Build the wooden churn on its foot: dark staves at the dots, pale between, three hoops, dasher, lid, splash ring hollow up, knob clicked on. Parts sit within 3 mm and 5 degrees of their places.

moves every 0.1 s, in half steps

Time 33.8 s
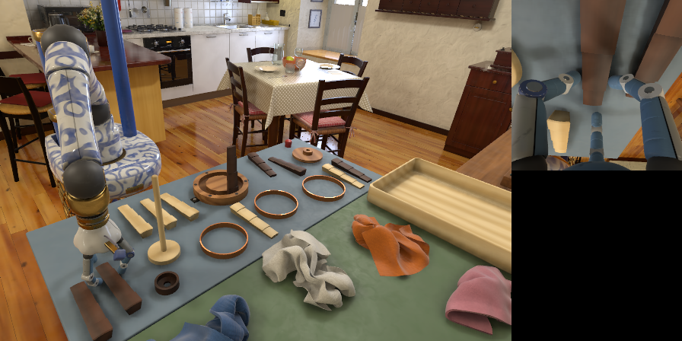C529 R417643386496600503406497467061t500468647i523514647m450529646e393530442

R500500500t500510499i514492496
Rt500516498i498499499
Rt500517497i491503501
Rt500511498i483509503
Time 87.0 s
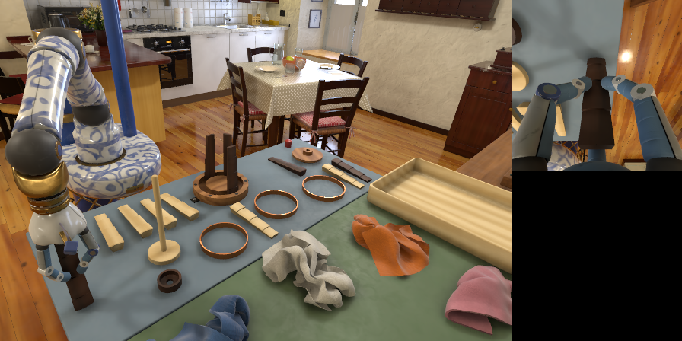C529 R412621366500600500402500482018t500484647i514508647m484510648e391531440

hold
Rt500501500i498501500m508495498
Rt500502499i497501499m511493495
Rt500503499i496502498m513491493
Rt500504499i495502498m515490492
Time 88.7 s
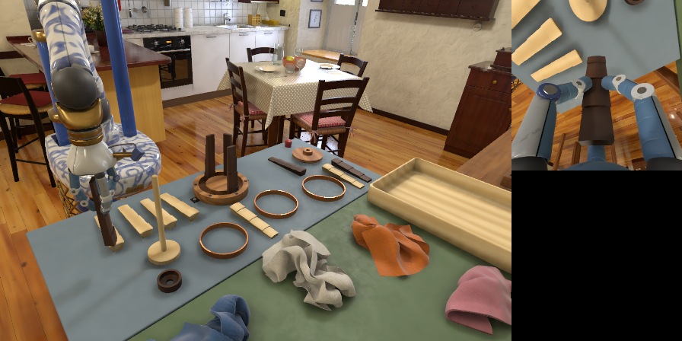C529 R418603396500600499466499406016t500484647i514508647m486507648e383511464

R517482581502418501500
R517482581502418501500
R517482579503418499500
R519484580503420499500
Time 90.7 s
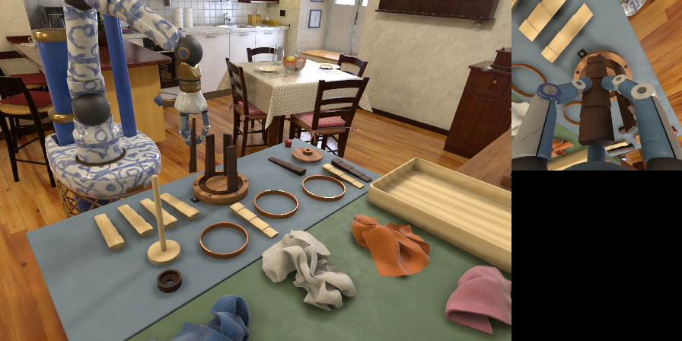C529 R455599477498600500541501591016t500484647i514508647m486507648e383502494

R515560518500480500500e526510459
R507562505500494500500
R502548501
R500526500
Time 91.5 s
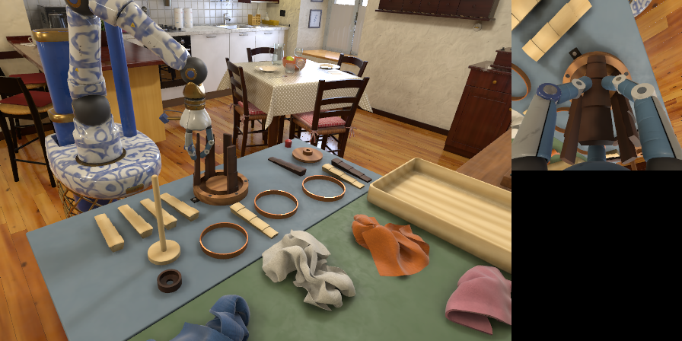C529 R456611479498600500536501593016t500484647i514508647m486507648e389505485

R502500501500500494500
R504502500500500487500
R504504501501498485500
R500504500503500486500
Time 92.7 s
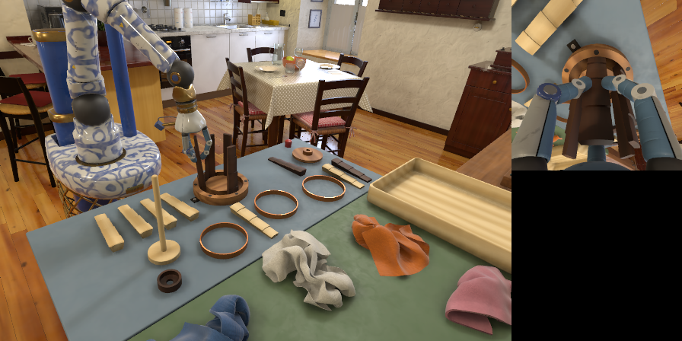C529 R456613479512599502536494593016t500484647i514508647m486507648e384503490

R500504500499500502500
R504504501498500506500
R508504501499500508500
R510506502499500508500
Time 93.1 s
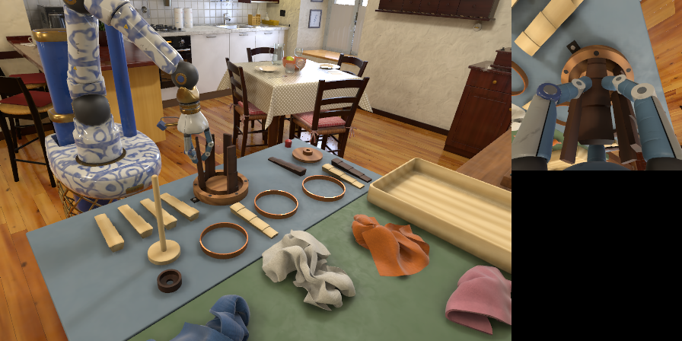C529 R457614479508600501536496593016t500484647i514508647m486507648e386503488

R510506502499500508500
R510506502499500508500
R510506502499500508500
R510506502497500507500
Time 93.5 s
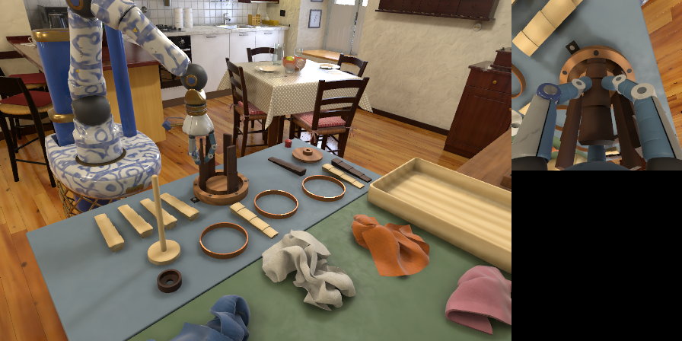C529 R459616479502600501536499593016t500484647i514508647m486507648e391505483

R508508501497500507500
R506506500
R503502499499500502500
R497500501501500498500
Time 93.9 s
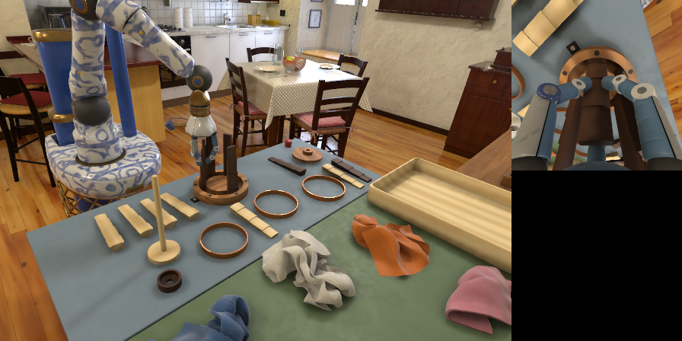C529 R460617479499600499536501593016t500484647i514508647m486507648e394507481

R497500501501500498500
hold
hold
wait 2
Rt500484499i510506499m489506500
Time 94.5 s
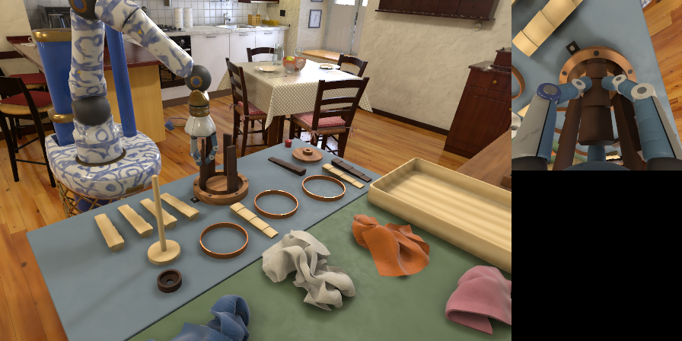C529 R460617479500600500536500593016t500484647i514508647m486507648e393507482

Rt500489496i509505498m485508502
Rt500489496i509505498m485509503
Rt500489499i512507500m483510502
Rt500493502i507504501m486509500
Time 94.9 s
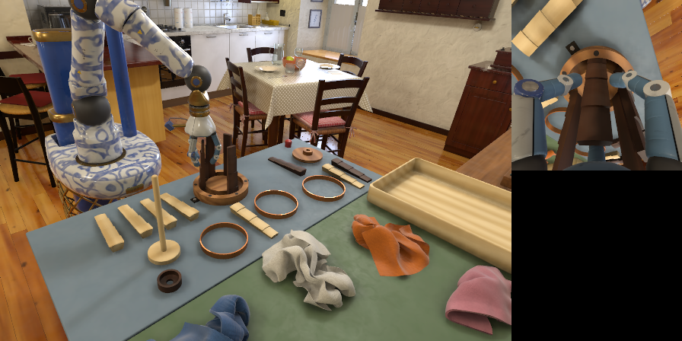C529 R460617479500600500536500593049t500468644i526515645m469517650e393507482

Rt500497503i504503502m487508499
Rm487508498
Rt500502501i499500501m487508497
hold
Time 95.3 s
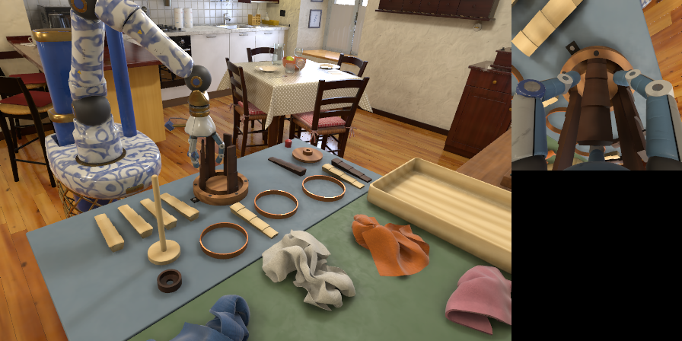C529 R460617479500600500536500593063t500468646i528516647m453526648e393507482

hold
hold
R500474500
R500446500
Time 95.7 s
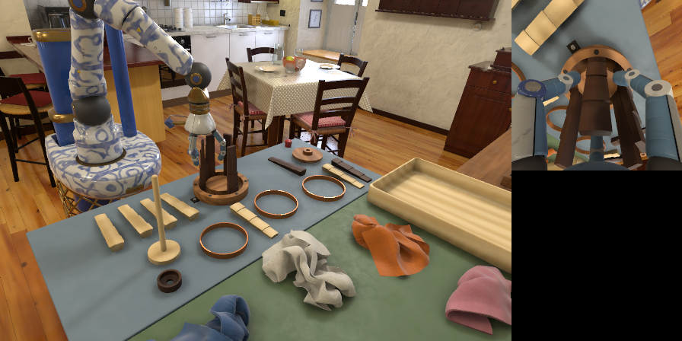C529 R460613479500600500536500593065t500468647i528516647m450529646e392506483

R500420500
R500408496500502500500
R499416468500512500500
R502440437502524501500
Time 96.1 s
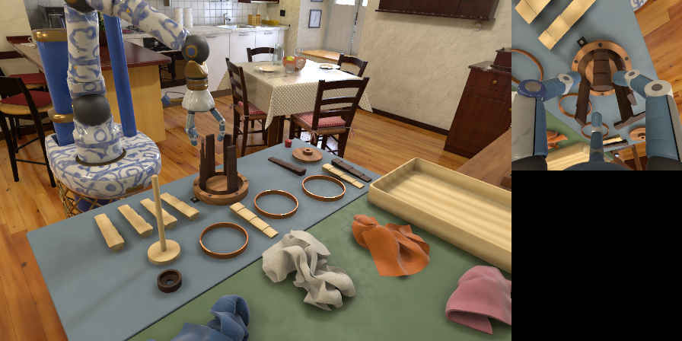C529 R460595475501600499541500591065t500468647i528516647m450529646e385503490

R509472407502534501500
R517502397501540498500
R533526401499542497500
R546540411499542497500
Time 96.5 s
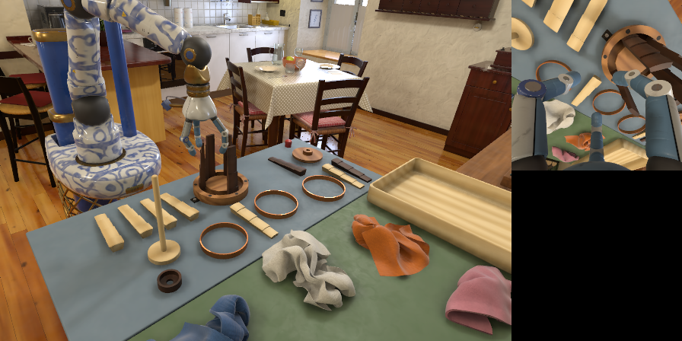C529 R465597455501600500566499575065t500468647i528516647m450529646e390506480

R558550419499542497500
R562554425499540497500
R563556428497540497500
R565556428497540497500
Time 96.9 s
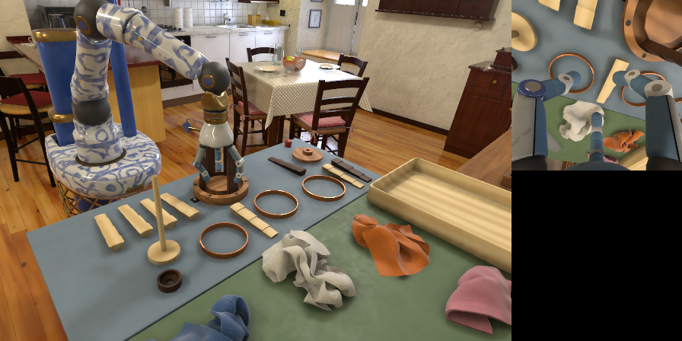C529 R477607440502600500583499556065t500468647i528516647m450529646e403516466

R565556428497540497500
R565556428497540497500
R563554430497540497500
R559550434497536497500
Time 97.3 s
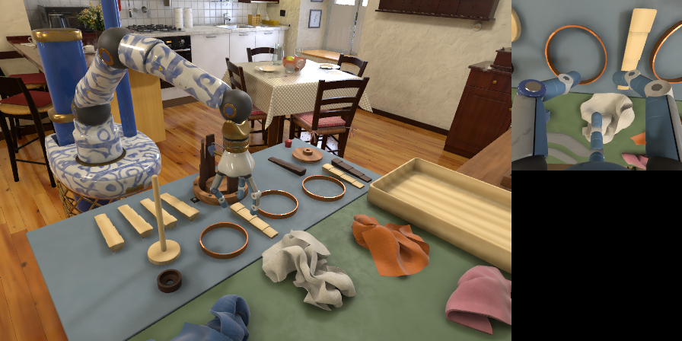C529 R490618425502600498596499529065t500468647i528516647m450529646e417531457

R547540449497528497500
R532528465497520497500
R517514483497510497500
hold
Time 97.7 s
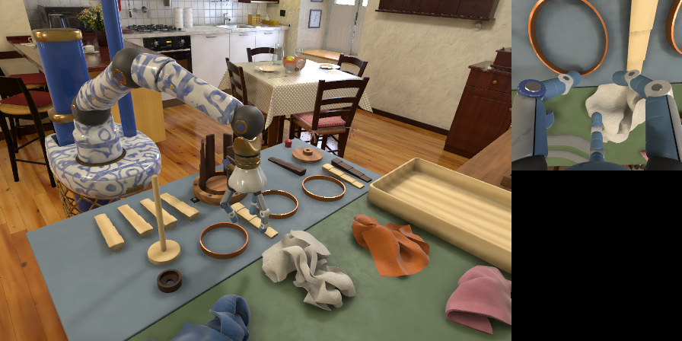C529 R498625417503600497599498514065t500468647i528516647m450529646e425542454

hold
hold
B500501500
B500504500
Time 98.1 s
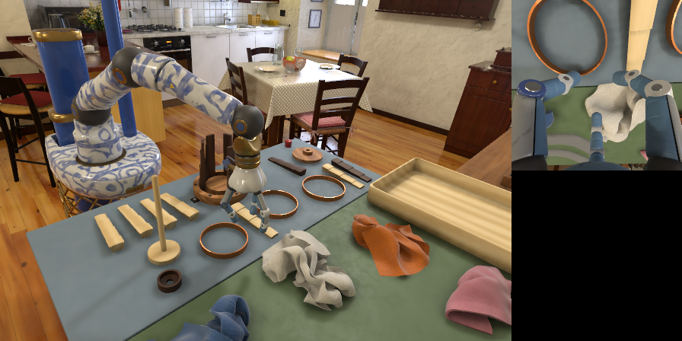C529 R498625417503600496599497514065t500468647i528516647m450529646e425542454

B500509500
B500515500
B500520500
B500525500
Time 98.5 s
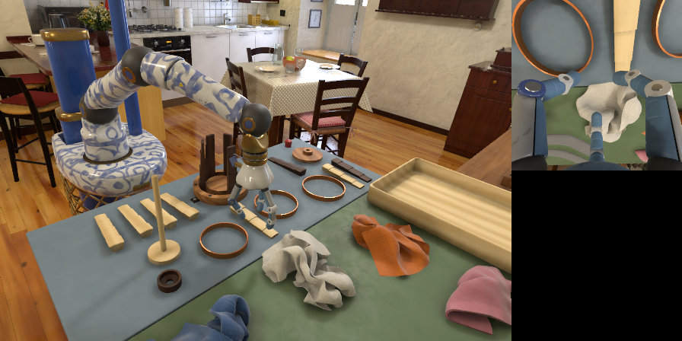C529 R503625422503600496599497514065t500468647i528516647m450529646e429542458

B499529500
B499533500
B500537500
B500540500
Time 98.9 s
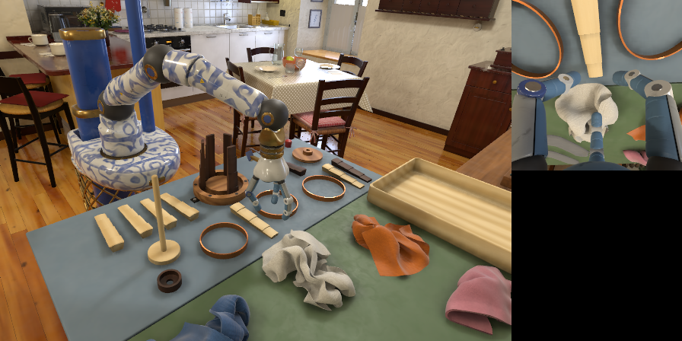C529 R514625432503600496599497514065t500468647i528516647m450529646e439542467

B499544500
B499548500
B499551500
B500552500
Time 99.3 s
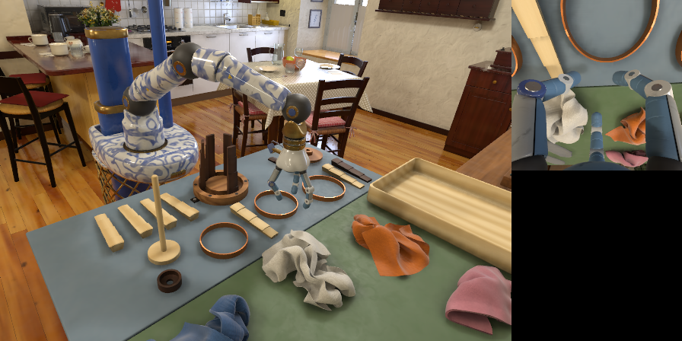C529 R530625446503600496599497514065t500468647i528516647m450529646e455542481

B500554500
B499556500
B499558500
B499558500
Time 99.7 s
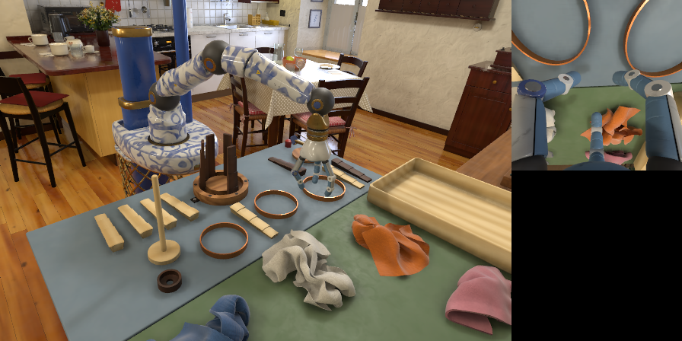C529 R548625462503600496599497514065t500468647i528516647m450529646e473542497

B499557500
B499557500
B500557500
B500555500
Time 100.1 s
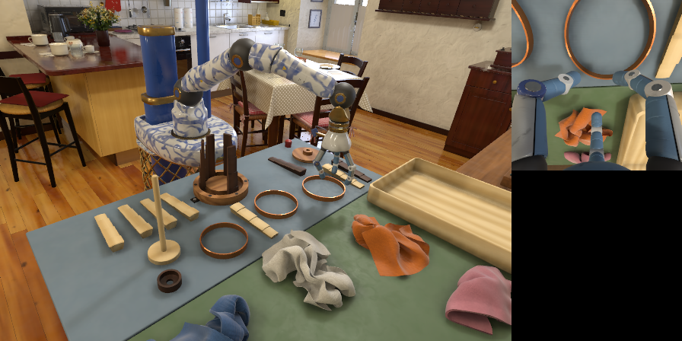C529 R567625478503600496599497514065t500468647i528516647m450529646e491542513

B499553500
B499552500
B499550500
B500547500
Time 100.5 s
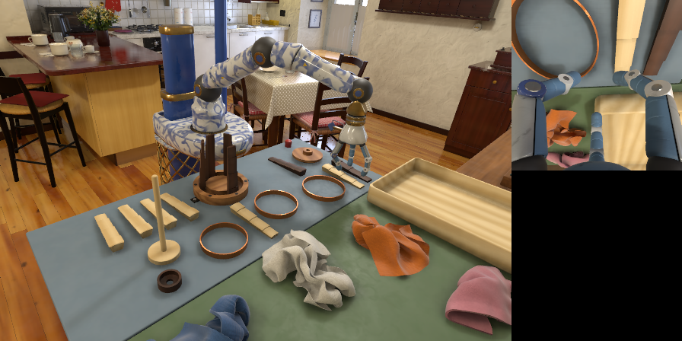C529 R584625493503600496599497514065t500468647i528516647m450529646e508542528

B500543500
B500540500
B499536500
B499532500
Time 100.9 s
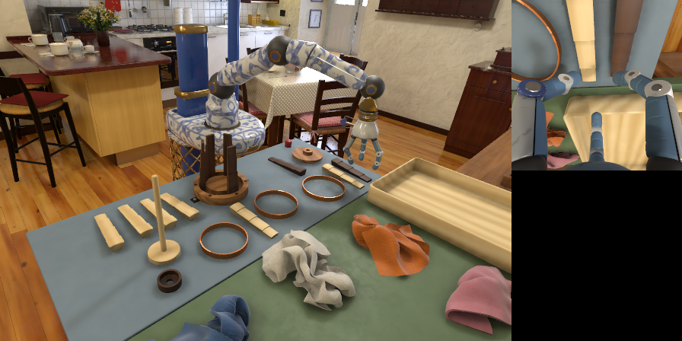C529 R595625503503600496599497514065t500468647i528516647m450529646e521542539

B500527500
B500523500
B500518500
B500513500
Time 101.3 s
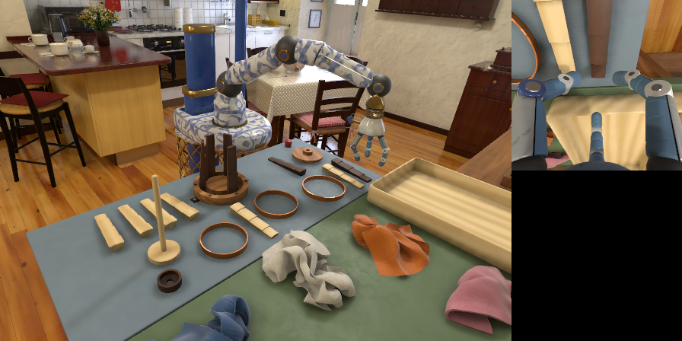C529 R603625510503600496599497514065t500468647i528516647m450529646e529542546

B500508500
hold
hold
hold
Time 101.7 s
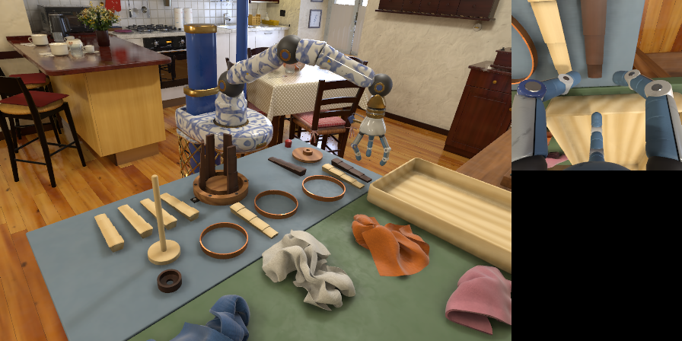C529 R604625510503600496599497514065t500468647i528516647m450529646e531542547

hold
hold
R497524497
R496548494500502500500
R495554492
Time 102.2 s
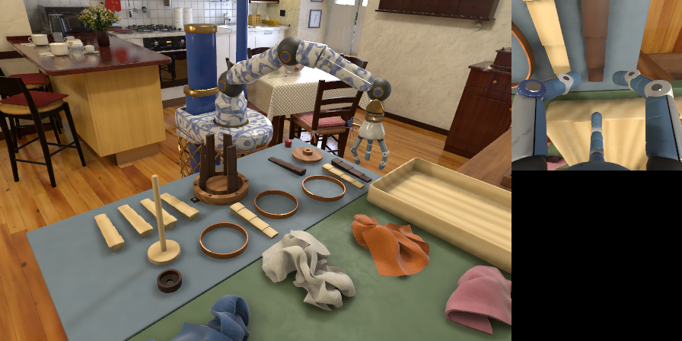C529 R603630510503600496599497513065t500468647i528516647m450529646e531543547

R496544494
R497526497
hold
hold
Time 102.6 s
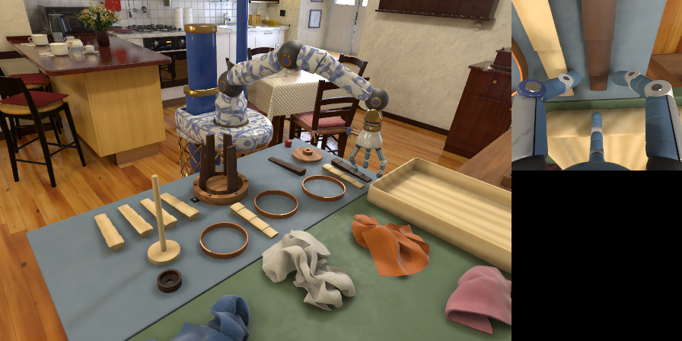C529 R603636509503600496599497513065t500468647i528516647m450529646e532546545

hold
hold
R500514504
R501528509500498500500
R499532508
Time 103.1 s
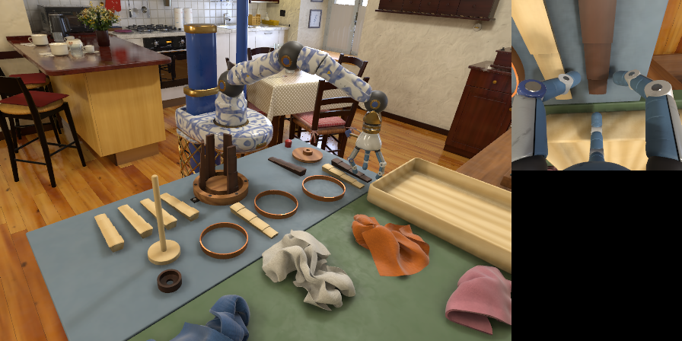C529 R603639510503600496599497513065t500468647i528516647m450529646e532546545

R499528504
R499518502
hold
hold
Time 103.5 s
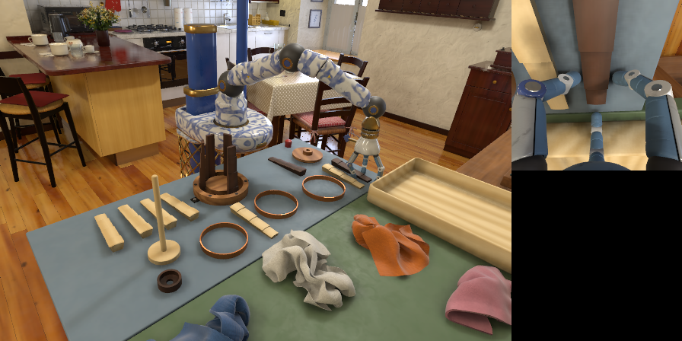C529 R603643511503600496599497514065t500468647i527516647m450529646e533548545

hold
Rt500507500i494496500
hold
Rt500506500
hold
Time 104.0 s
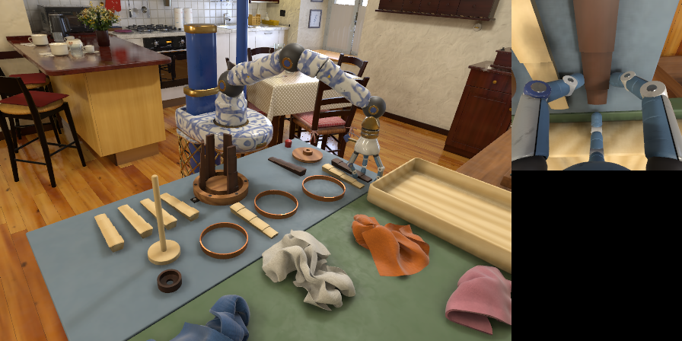C529 R603643511503600496599497514058t500473647i523513647m450529646e533548545

Rt500503500i497498499
Rt500504499i496497498
Rt500505499i495496498
Rt500505499i494495498
Ri494494498
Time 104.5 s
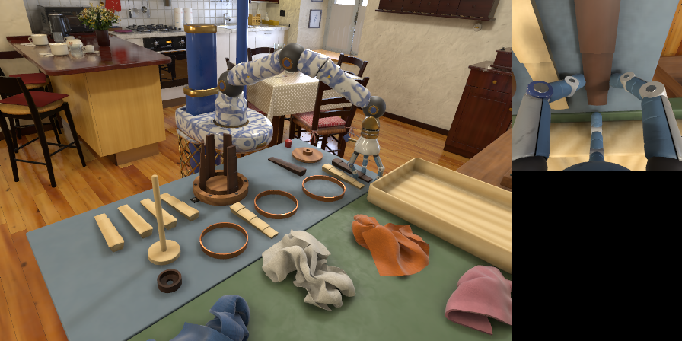C529 R603643511503600496599497514056t500476647i522514647m450529646e533548545

Rt500505498i494493497
hold
hold
R500486500
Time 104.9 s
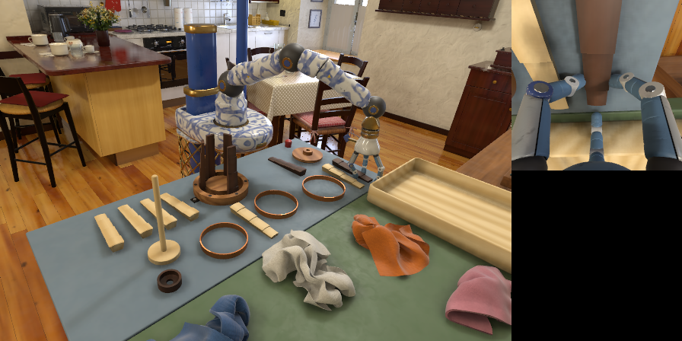C529 R603643511503600496599497514055t500476647i521513647m450529646e533548545

R497472501503500503500
R496460505508500507500
R493458508514500509500
R491456514517500513500
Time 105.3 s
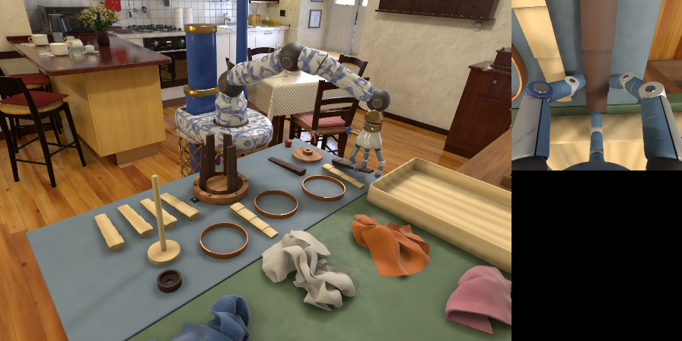C529 R602636512499600501599501514055t500476647i521513646m450529646e533547545

R487454517520500516500
R483456522523500517500
R480460525522500517500
R479464526518500513500
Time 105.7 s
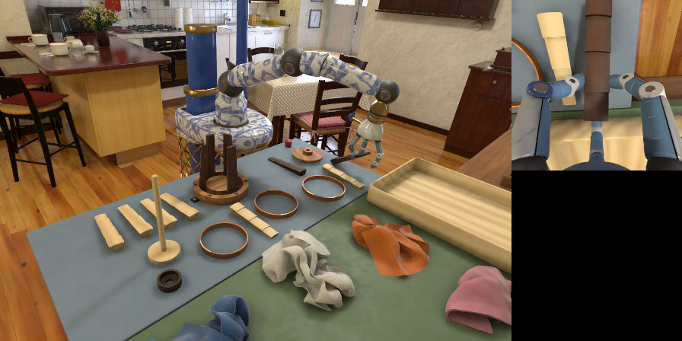C529 R598626516488598516598510514055t500476647i520513646m450529646e535552545

R479470526513500511500
R478476524505500504500
R481480523495500496500
R480480525486500491500
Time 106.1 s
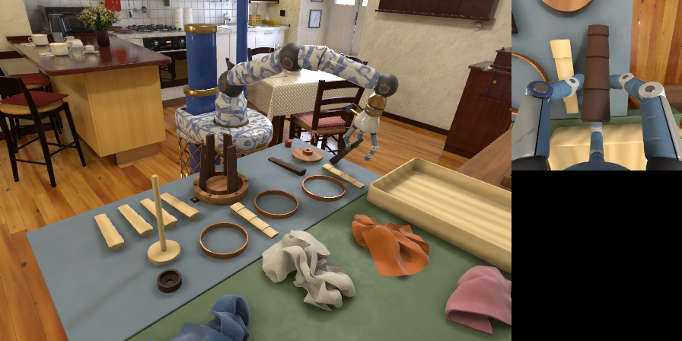C529 R594621522485597520598512515054t500476647i520513646m450529646e532545546

R482482525482500487500
R479482526478500483500
R479482528477500483500
R475482531475500480500
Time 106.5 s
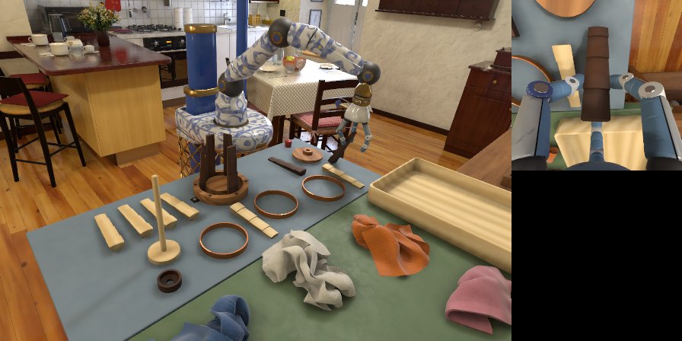C529 R590617527497600504599503514054t500476646i520513646m450529646e521527554

R475484533474500479500
R472486534474500479500
R472490534474500479500
R473496533473500481500
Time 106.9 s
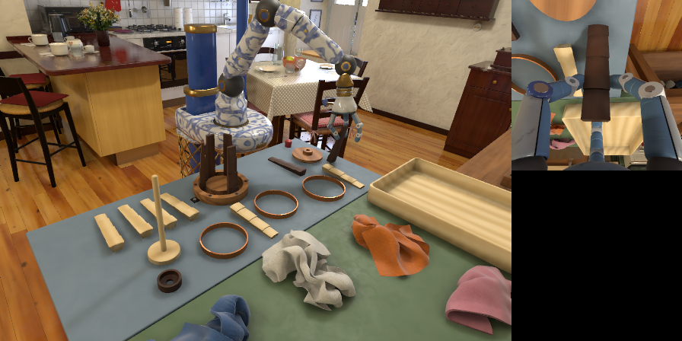C529 R586615533511598486599491514054t500476647i520513646m450529646e509513567

R479500528477500483500
R487500517487500489500
hold
R500500500
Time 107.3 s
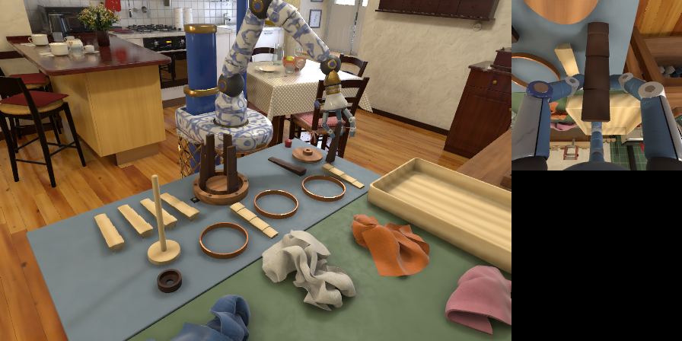C529 R582614537521594473597482516054t500476647i520512646m450529646e505508575

hold
Rt500489500i509505500m508495500
Rt500481499i512507499m510495500
Rt500482498
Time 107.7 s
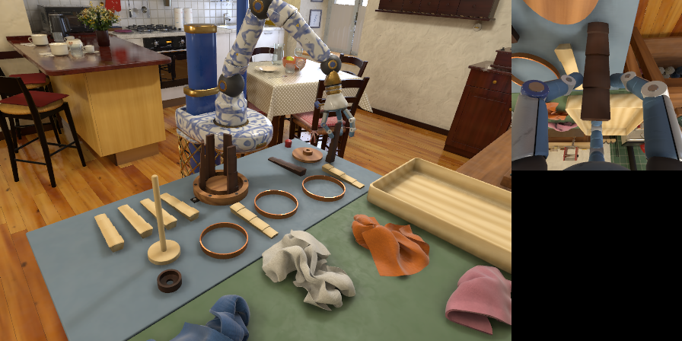C529 R582614537521594473597483516060t500467646i525515646m455526646e505509575

Rt500492499i508504500
Rt500504501i501500501m502499500
Rt500507501
Rt500506501i498498501
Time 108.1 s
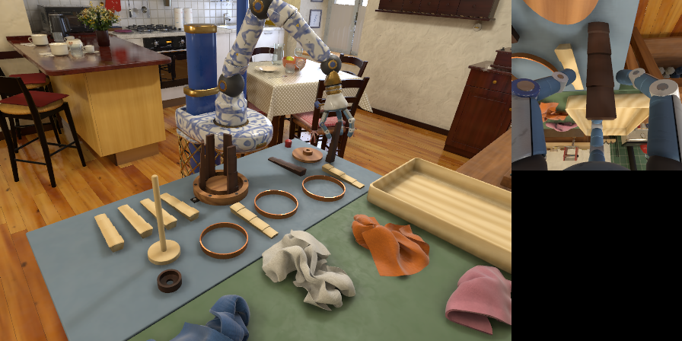C529 R582614537521594473597483516066t500461646i532519646m459524646e505509575

hold
Rt500502500
Rt500501500i499500500
hold
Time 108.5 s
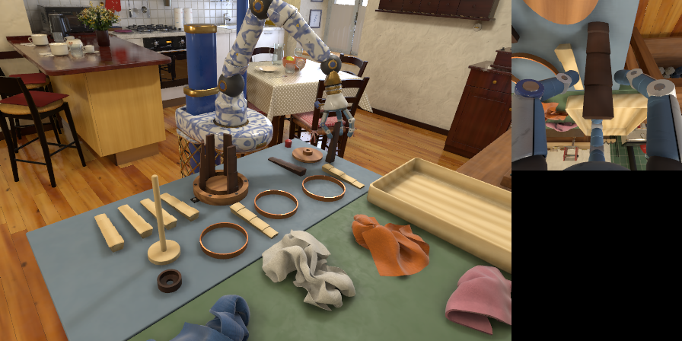C529 R582614537521594473597483516061t500466646i530517647m459524646e505509575

hold
R499504504505500504500
R495510507511500511500
R495514509518502515500
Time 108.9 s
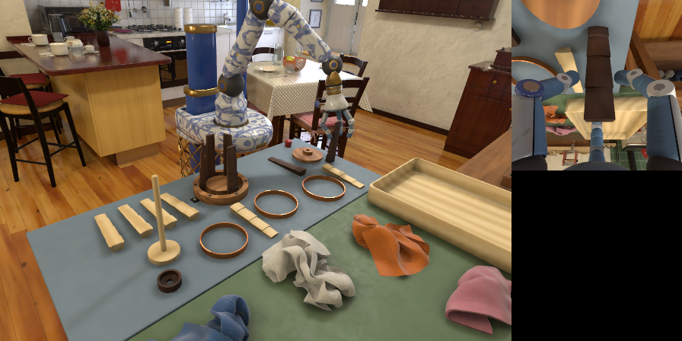C529 R581615538517596477598486515061t500466646i530517646m459524646e506509573

R494518511523502517500
R495520513527502519500
R494518511525502518500
R496514509518502513500
